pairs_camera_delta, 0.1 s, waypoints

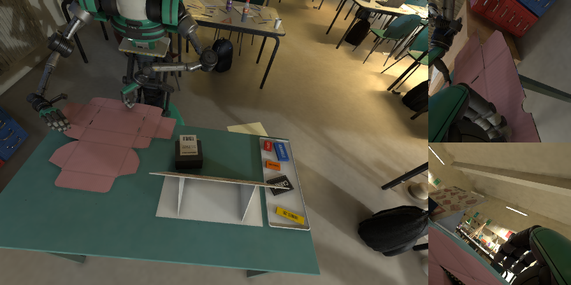R -672 -64 882, 52 84 17, 58 -19 -79, 47, tips 15 15 124, 21 78 125, 4 78 125, -13 78 122, -28 80 109. L -454 -209 1060, -6 84 54, 98 -5 19, 0, tips 14 -43 123, 21 -53 125, 4 -50 125, -12 -51 122, -28 -53 109. Base. Camera 1557, 13 -61 -78

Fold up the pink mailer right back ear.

R: position x=-1 y=-1 z=+1 grip=-1 thumb thumb_x=+0 thumb_y=+1 thumb_z=+0 index index_x=+0 index_y=+0 index_z=+0 middle middle_x=+0 middle_y=+0 middle_z=+0 ring ring_x=+0 ring_y=+0 ring_z=+0 little little_x=+0 little_y=-1 little_z=+0 | L: position x=-20 y=+51 z=-57 rotation rx=+4.5 ry=+4.6 rz=+6.1 thumb thumb_x=+0 thumb_y=-3 thumb_z=+0 index index_x=+0 index_y=+2 index_z=-1 middle middle_x=+0 middle_y=+0 middle_z=+1 ring ring_x=+0 ring_y=+0 ring_z=+0 | base forward=+0 left=-1 turn_left=+0.0
